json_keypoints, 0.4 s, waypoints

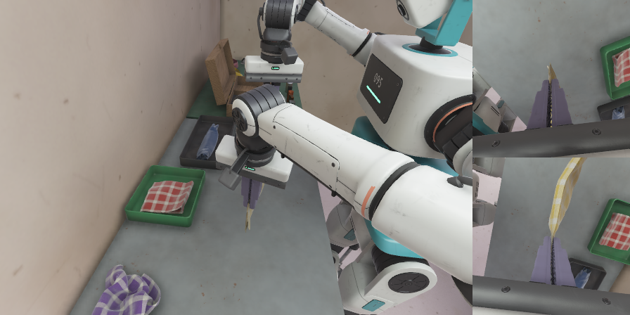R 387 -6 291, 0 0 -100, 98 17 0, 3. L 408 207 212, 0 -28 -96, 97 -23 6, 3. Base. Camera 408 623 624, 7 -81 -58, -99 -12 4
{"right": {"points": [386.5, -6.5, 410.7, 375.2, -8.2, 290.7, 398.0, -4.2, 290.7]}, "left": {"points": [408.1, 240.7, 327.1, 418.9, 204.7, 212.6, 396.4, 210.0, 211.1]}, "base": [0.0, 0.0, 0.000]}

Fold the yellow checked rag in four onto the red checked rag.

{"right": {"points": [368.3, -8.8, 384.3, 355.2, -7.0, 264.4, 380.3, -10.7, 264.2]}, "left": {"points": [429.6, 220.6, 329.7, 441.4, 197.5, 211.9, 417.8, 207.3, 210.4]}, "base": [-0.2, 0.0, 0.001]}
